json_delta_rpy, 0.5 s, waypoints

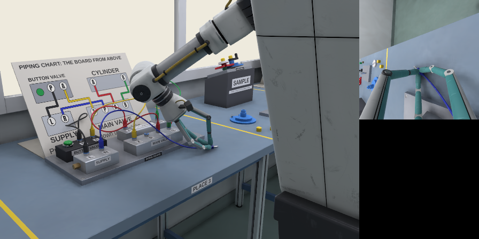R 583 -438 815, -29 -59 -75, 43 62 -66, 4, tips 0 -6 196, 9 2 197, -9 2 197. Base. Camera -70 268 1187, 71 -64 -29, -67 -75 1

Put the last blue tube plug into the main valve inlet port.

{"arm": {"position": {"x": 0.2, "y": 0.2, "z": -1.1}, "grip": 0.08, "thumb": {"thumb_x": 0.0, "thumb_y": 12.8, "thumb_z": -5.4}, "index": {"index_x": -24.0, "index_y": -10.2, "index_z": -11.1}, "middle": {"middle_x": 24.0, "middle_y": -10.9, "middle_z": -11.1}}}
